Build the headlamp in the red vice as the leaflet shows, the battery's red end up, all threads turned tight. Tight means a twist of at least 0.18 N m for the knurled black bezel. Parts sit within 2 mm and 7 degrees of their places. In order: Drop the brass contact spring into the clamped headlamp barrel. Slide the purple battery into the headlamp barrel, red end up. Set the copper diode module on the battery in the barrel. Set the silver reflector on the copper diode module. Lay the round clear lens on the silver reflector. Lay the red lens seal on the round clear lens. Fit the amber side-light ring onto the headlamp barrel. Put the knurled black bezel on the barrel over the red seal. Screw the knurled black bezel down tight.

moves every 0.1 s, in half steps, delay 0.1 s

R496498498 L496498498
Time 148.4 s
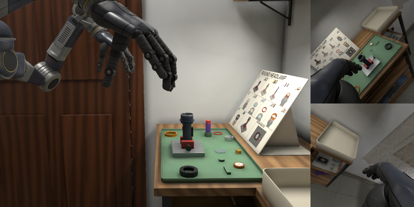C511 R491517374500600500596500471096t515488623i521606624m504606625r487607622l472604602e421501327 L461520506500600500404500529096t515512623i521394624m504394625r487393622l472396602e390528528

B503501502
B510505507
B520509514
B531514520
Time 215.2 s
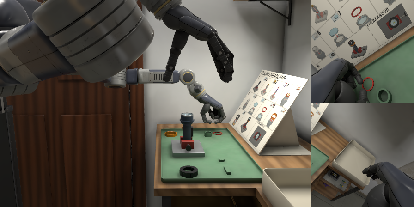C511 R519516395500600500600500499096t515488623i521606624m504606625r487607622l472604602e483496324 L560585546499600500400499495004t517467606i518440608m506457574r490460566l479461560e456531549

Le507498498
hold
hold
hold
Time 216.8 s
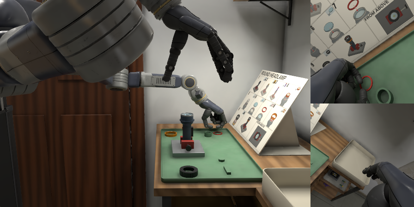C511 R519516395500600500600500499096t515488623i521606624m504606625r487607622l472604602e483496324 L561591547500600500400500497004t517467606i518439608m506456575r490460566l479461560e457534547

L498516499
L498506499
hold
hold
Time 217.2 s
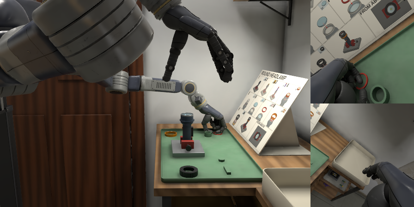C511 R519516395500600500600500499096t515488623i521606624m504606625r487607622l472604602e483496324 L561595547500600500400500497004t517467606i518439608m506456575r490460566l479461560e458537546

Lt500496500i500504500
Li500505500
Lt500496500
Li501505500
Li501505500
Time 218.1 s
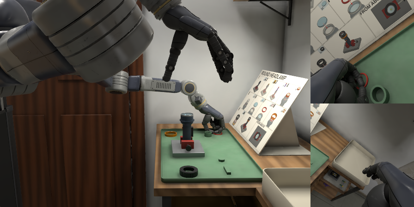C511 R519516395500600500600500499096t515488623i521606624m504606625r487607622l472604602e483496324 L561595547500600500400500497000t517461607i519447609m506457575r490460566l479461560e457536546

Lt501497498i501505497m500500498r500499499l500500499
Lt501495496i501507495m500500497r501500497l500500497
Lm500500497
Lt501493496m500500497r500500497
Lm500500497r500500497l501499498
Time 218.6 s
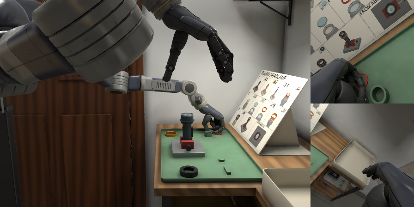C511 R519516395500600500600500499096t515488623i521606624m504606625r487607622l472604602e483496324 L561595547500600500400500497000t517462606i519448608m506456572r490460563l479461557e457536546

Lm500500497r500500497l501499498
Lm500500497r500500497l501499498
Lm500500497r500500497l500500498
L498496499
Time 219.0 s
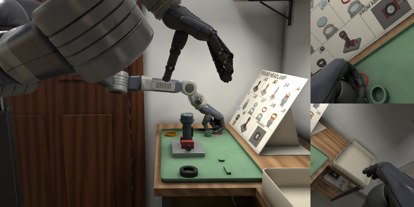C511 R519516395500600500600500499096t515488623i521606624m504606625r487607622l472604602e483496324 L561595547500600500400500497000t517462606i519448608m506456568r490460560l479460555e457537546

L498486499m500500497r500499498l500500498e502488504
L495472496498498499500
L486454485500494500500
L475438468500492500500m500499498r499499499l500499499
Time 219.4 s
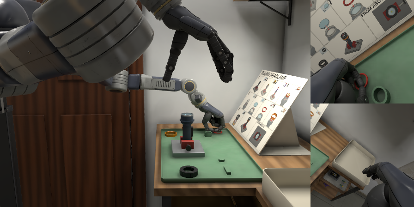C511 R519516395500600500600500499096t515488623i521606624m504606625r487607622l472604602e483496324 L561593546500600500400500496000t517462606i519448608m506456565r491459558l479460553e457535547

L464430453500490500500
L456432444500490500500e471468518
L453436438500488500500r500499499l500499499e476466516
R498500499 L450440436499488502500e482472511
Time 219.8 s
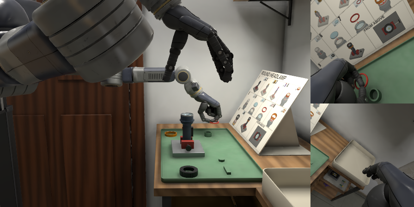C511 R519516395500600500600500499096t515488623i521606624m504606625r487607622l472604602e483496324 L554579537501600500401501489000t517462606i519448608m506455563r490458557l478459552e451529551

L450446433499488502500e487472509
L448448431500488500500
L447452430500490500500
L445454429499490502500
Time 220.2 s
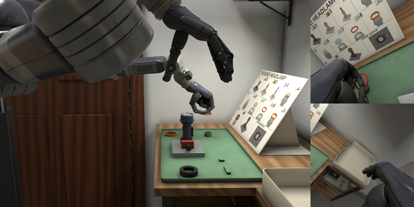C511 R519516395500600500600500499096t515488623i521606624m504606625r487607622l472604602e483496324 L544567523501600500402501480000t517462606i519448608m506455563r490458556l478458551e447523553

L445458426499488502500
L445466423499488502500e521478500
L444474425499490502500e532474493
L445484429500490503500
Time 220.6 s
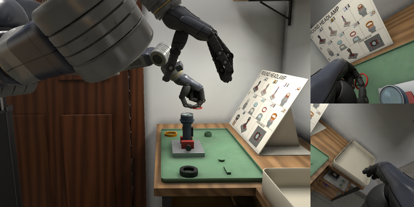C511 R519516395500600500600500499096t515488623i521606624m504606625r487607622l472604602e483496324 L532558507501600500404501472000t517462606i519448608m506455563r490458556l478458551e448519554

L458496445499492502500
L473504464500496500500
L486506483
L495502493499500502500
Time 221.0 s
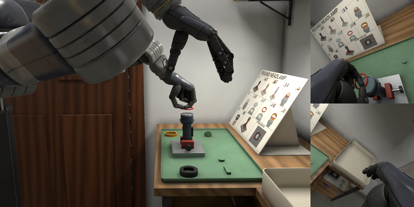C511 R519516395500600500600500499096t515488623i521606624m504606625r487607622l472604602e483496324 L523557496501600500406501466000t517462606i519448608m506455563r490458556l478458551e454517552

hold
hold
hold
L497504500
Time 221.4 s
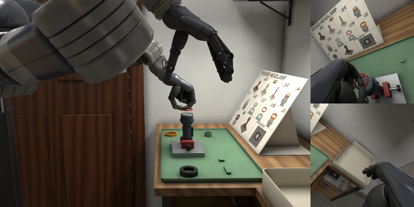C511 R519516395500600500600500499096t515488623i521606624m504606625r487607622l472604602e483496324 L523557495500600500406500466000t517462606i519448608m506455563r490458556l478458551e455517552

L499510502
L499514502
L499514502
L498510499
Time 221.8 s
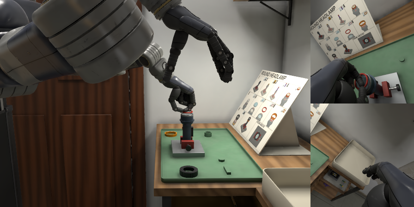C511 R519516395500600500600500499096t515488623i521606624m504606625r487607622l472604602e483496324 L523560495500600500406500466000t517462606i519448608m506455563r490458556l478458551e455518552

L498508499t500495498i501505497r500499500
Lt500498499i500502499r500499500
Lt500501500i500499500r500501500
Lt500502500i500498500r500501500
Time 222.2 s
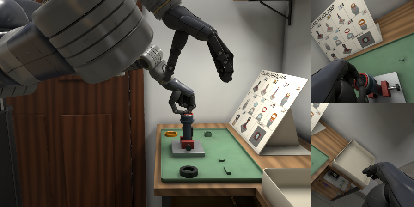C511 R519516395500600500600500499096t515488623i521606624m504606625r487607622l472604602e483496324 L523561495500600500406500466000t517462606i519448608m506455563r490457556l478458551e454520552

Lt500504500i499496500
Lt500506501i499492500m500500502r500500502l500501501
Lt500504500m500501506r500500504l500502504
Lt500503500m500502507r500503504l501503504
Lt500500499m500501507r500501506l501501505
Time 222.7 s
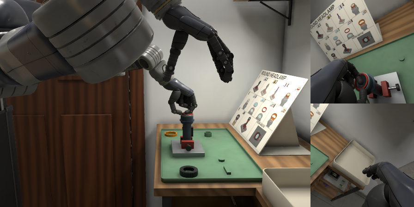C511 R519516395500600500600500499096t515488623i521606624m504606625r487607622l472604602e483496324 L523561495500600500406500466004t517467607i518441608m506456565r490458558l478459552e454520552

Lt500499500m500500505
Lm500499503l500500503
Lm500500502r500500502
Lm500500502r500500502l500500502
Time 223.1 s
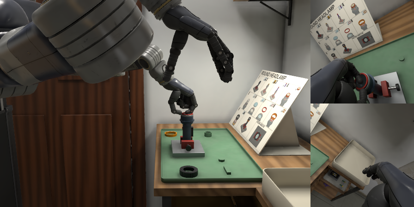C511 R519516395500600500600500499096t515488623i521606624m504606625r487607622l472604602e483496324 L523561495500600500406500466003t517467606i518439608m506457573r490460564l478461558e454520552

hold
Ll501500501
hold
L497500500
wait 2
L497484500
L498470499e510478498
L498464499
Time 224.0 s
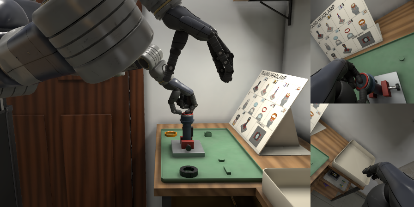C511 R519516395500600500600500499096t515488623i521606624m504606625r487607622l472604602e483496324 L523560495500600500406500466003t517466607i518439608m506457574r490459566l479461559e454519552

L498466499
L498480499
hold
L497498500
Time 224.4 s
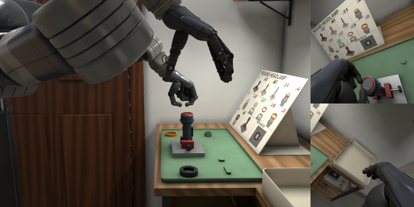C511 R519516395500600500600500499096t515488623i521606624m504606625r487607622l472604602e483496324 L523554495500600500406500466003t517466607i518439608m506457574r490459566l479461559e455515552

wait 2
Lt501504504i499496506m500500504
Lt501516514i499483515m499496521
Lt501529518i501467516m498475542
Lt498538512i505463509m497451545
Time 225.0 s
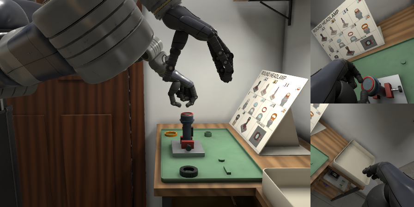C511 R519516395500600500600500499096t515488623i521606624m504606625r487607622l472604602e483496324 L523554495500600500406500466012t518472612i517433616m506457581r490459566l479461559e455515552

Lt498529504i505477502m501443528
Lt497516498i505490498m502464508
Lt499506498i503496499m502481500
hold
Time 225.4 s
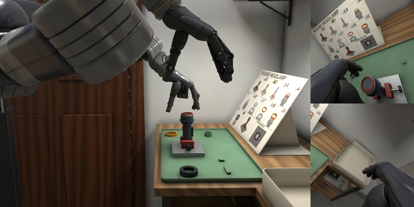C511 R519516395500600500600500499096t515488623i521606624m504606625r487607622l472604602e483496324 L523554495500600500406500466096t516510624i522398625m505401626r490459566l479461559e455515552

hold
hold
L495492512500496500500t500492501i500505501m500503500
L492490528500490500500t500483501i500512501m500511499
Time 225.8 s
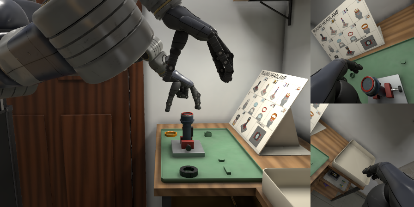C511 R519516395500600500600500499096t515488623i521606624m504606625r487607622l472604602e483496324 L523554495500600500406500466096t515512623i524395624m506394626r490459566l479461559e455515552

L488504550500484500500i500512500
L484524571500480500500t499487500i500507499m500511500e439512513
L483538581500478500500i500508499m500513500e434516509
L483544581501476498500t500494500i500501500m500503500e438522504
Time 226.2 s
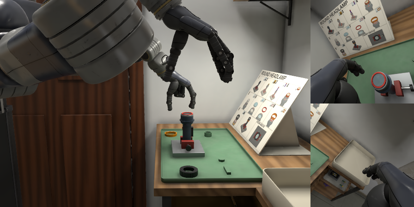C511 R519516395500600500600500499096t515488623i521606624m504606625r487607622l472604602e483496324 L521555506500600499410500456073t515495624i524408625m506406625r490459566l479461559e446517554

L484548579501476498500t500490500i500504500m500503500r500500498l500500499
L484548579500476500500t500499500i500501500r500500501l500501500
L483550578500476500500t500497500i500503500m500504500r500501500l500501500
L483552575503476500500t500504500i500503500r500500501l500500501e457522495
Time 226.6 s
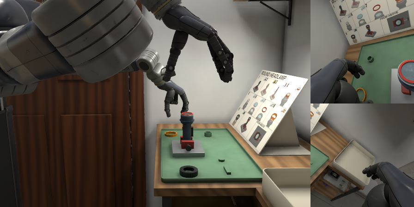C511 R519516395500600500600500499096t515488623i521606624m504606625r487607622l472604602e483496324 L517566523500600499419500441059t515486624i524412625m506412625r490459565l479461559e432523555

L484552573503476500500t501500500i500501500m500501500e466518494
L485550566500478500500t500503500i500502500m501502500e470520492
L488540550500484500500
L492528533500490500500
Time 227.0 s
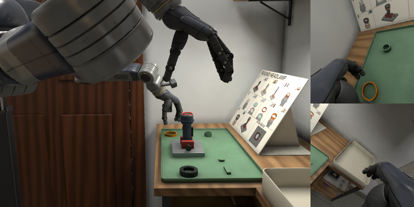C511 R519516395500600500600500499096t515488623i521606624m504606625r487607622l472604602e483496324 L514577540500600500431500427058t515488624i524415625m506415625r490460566l479461560e424528553

L495512515501494498500i500501500
L497502503
hold
hold
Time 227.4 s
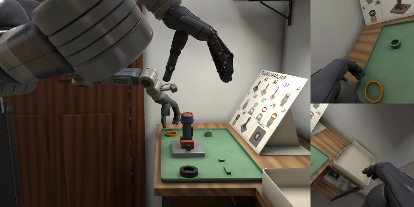C511 R519516395500600500600500499096t515488623i521606624m504606625r487607622l472604602e483496324 L514581544500600500435500424059t515490624i523416625m507416625r490460566l479461560e422530552

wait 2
L498512496
L501526493
L502534494
L501536496
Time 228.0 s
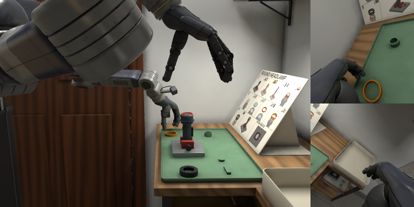C511 R519516395500600500600500499096t515488623i521606624m504606625r487607622l472604602e483496324 L514584544500600500435500424059t515490624i523416625m507416625r490460566l479461560e422532552

L498526499500500500500e504508498
L497516500
L498506499
hold
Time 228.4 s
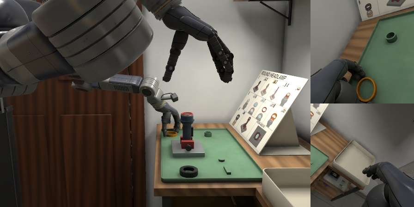C511 R519516395500600500600500499096t515488623i521606624m504606625r487607622l472604602e483496324 L514590543500600500435500424059t515490624i523416625m507416625r490460566l479461560e422534551

hold
Lt500496500i500504500m500504500
Lt500495500i500505500m500505500
Lt500495500i500505500
Lt500496500i500505500m500505500
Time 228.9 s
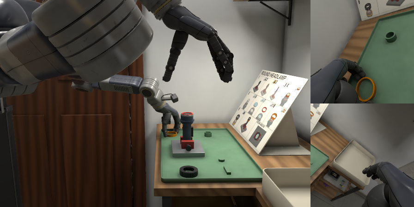C511 R519516395500600500600500499096t515488623i521606624m504606625r487607622l472604602e483496324 L514591543500600500435500424053t515487624i523419625m507419625r490460566l479461560e422534551

Lt500501500i500505500m500505500
Li500499500m500505500
Lt500496500i500501500m500501500l500500499
Lt501489499i500503499m500501499r500500497l500500497
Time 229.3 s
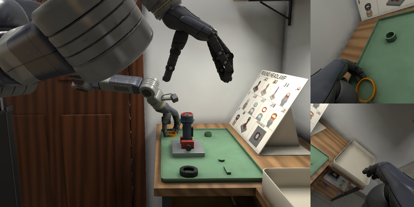C511 R519516395500600500600500499096t515488623i521606624m504606625r487607622l472604602e483496324 L514591543500600500435500424050t515488624i524422626m507423625r490460566l479461560e422534551

Lt501488499l501500497
Lt500490499i500505499m499504499r500500497
Lr500500497l501499497
hold
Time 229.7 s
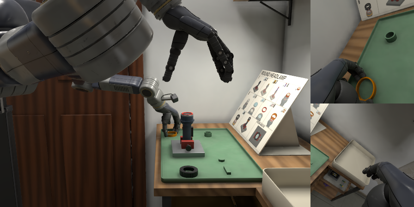C511 R519516395500600500600500499096t515488623i521606624m504606625r487607622l472604602e483496324 L514591543500600500435500424048t515485624i524422625m506422625r490460563l479461557e422534551

Lr500500497
Li499505500r500500497l500500498
L498488499
L498476493500502500500r500499497l500500498
L504458477500508500500
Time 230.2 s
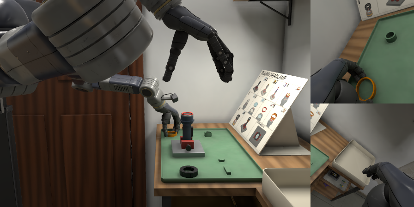C511 R519516395500600500600500499096t515488623i521606624m504606625r487607622l472604602e483496324 L514590543500600500435500424047t515485624i524422625m506422625r491460559l479460553e422534551

L508444460500514500500
L512434447500518500500m501504499r499499499l500499499e529466512
L514428441500522500500e534460513
L514424438500522500500e542462510
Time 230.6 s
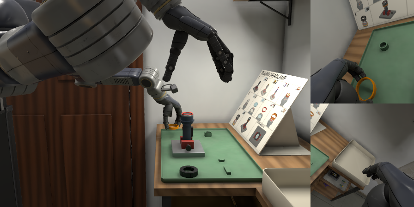C511 R519516395500600500600500499096t515488623i521606624m504606625r487607622l472604602e483496324 L516579536500600500428500430047t515485624i524422625m506422625r490459557l479460552e426529553

L512426437500522500500r500499499l500499499e543464508
L514430435500522500500e547464507
L515432431500522500500e556464503
L517438425500522500500e565466498
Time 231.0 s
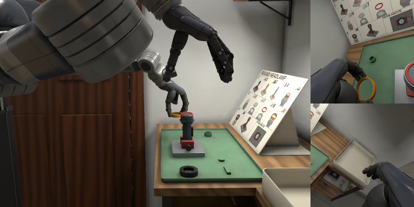C511 R519516395500600500600500499096t515488623i521606624m504606625r487607622l472604602e483496324 L519563522500600500418500443048t515485624i524422625m507422625r490458556l478458551e435521555

L518448421500522500500e569470494
L520466419499522502500e570478489
L518484421500520500500e568486485
L514504438500516500500
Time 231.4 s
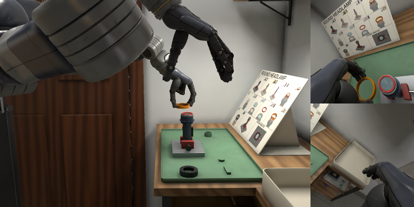C511 R519516395500600500600500499096t515488623i521606624m504606625r487607622l472604602e483496324 L524552505500600500409500458048t515485624i524422625m507422625r490457556l478458551e449514554

L507514461498510499500
L502510483498504499500
hold
L498500499
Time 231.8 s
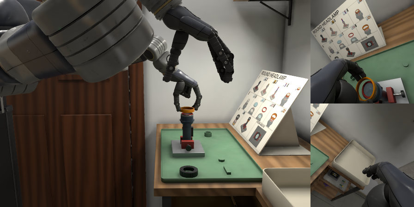C511 R519516395500600500600500499096t515488623i521606624m504606625r487607622l472604602e483496324 L526554496500600500406500466048t515485624i524422625m507422625r490457556l478458551e457515552

L498500499
hold
hold
L497506500
L498514499
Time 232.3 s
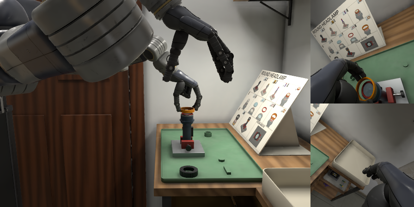C511 R519516395500600500600500499096t515488623i521606624m504606625r487607622l472604602e483496324 L526554496500600500406500466048t515485624i524422625m507422625r490457556l478458551e457515551

L498518499
L500518500
L497518500
L497516500
